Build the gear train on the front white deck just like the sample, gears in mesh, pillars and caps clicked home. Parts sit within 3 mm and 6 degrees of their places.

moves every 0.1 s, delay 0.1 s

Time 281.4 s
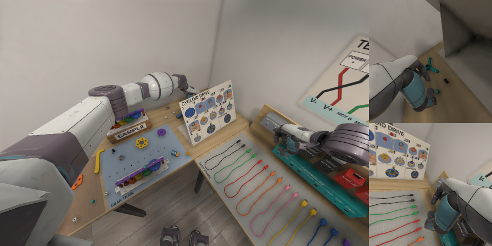C550 R607624322500600500514500599011t524536633i526580635m509554593e672543205 L518666441500600500415500447010t524464633i526420635m509446593e430582343 E509550

L500530500
L500525500
L499518500
L499510500
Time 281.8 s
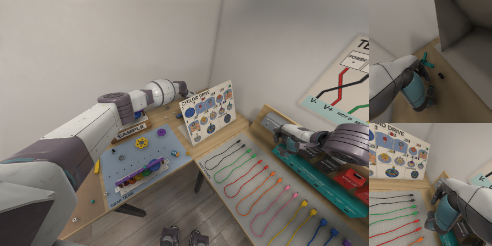C550 R607624322500600500514500599011t524536633i526580635m509554593e672543205 L518678440500600499415500447010t524464633i526420635m509446593e435588341 E509550

hold
hold
L500505500500501500500
hold
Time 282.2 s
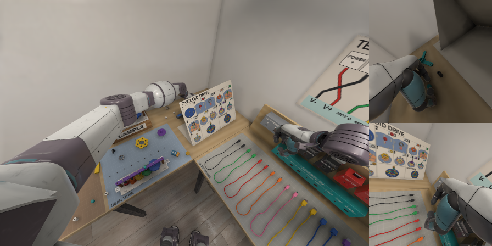C550 R607624322500600500514500599011t524536633i526580635m509554593e672543206 L519678441500600500415500447010t524464633i526420634m509446593e435589341 E509550

Lt500498499i500501500m500500499
L499504499t500496499i500503500m500501496
hold
L499501500m500500496
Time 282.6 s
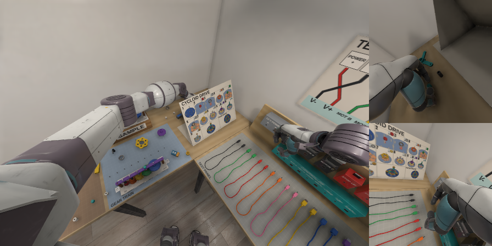C550 R607625322500600500514500599011t524536633i526580635m509554593e672543205 L519678441501600500415501447006t524461632i527422633m509446590e435589341 E509550

L500499500t500498500i500502501m500500496
Lm500500496
Lt500498500i500502500m500500496
Lt500498500i500502500m500500496
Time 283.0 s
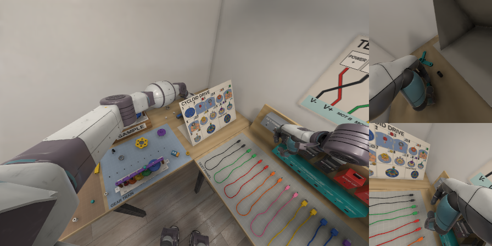C550 R607624322500600500514500599011t524536633i526580635m509554593e672543205 L519678441500600500415500448003t524459632i527425634m509447585e435588341 E509550

Lt500497500i500502500m500500496
Li500502500m500500497
L500500500i500502500m500499498
Lm500498499
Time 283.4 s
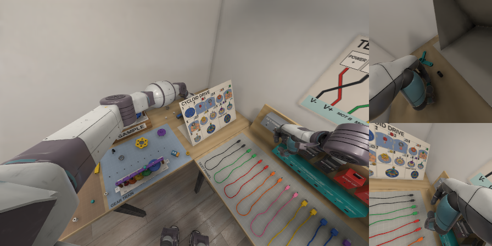C550 R607624322500600500514500599011t524536633i526580635m509554593e672543205 L519678441500600500415500448001t524457632i527426634m509446580e435588341 E509550

Lt500499500i500501500m500499501
Lm500500503
L500500500m500500504
L500496500m500500503e497494503
L500488500
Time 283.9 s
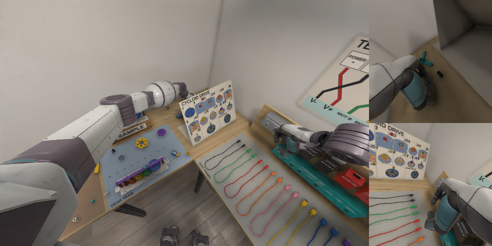C550 R607624322500600500514500599011t524536633i526580635m509554593e672543205 L519678441500600500415500448001t524457633i527426635m509445583e435588341 E509550

L500473501
L500461500
L499461500
L499470499
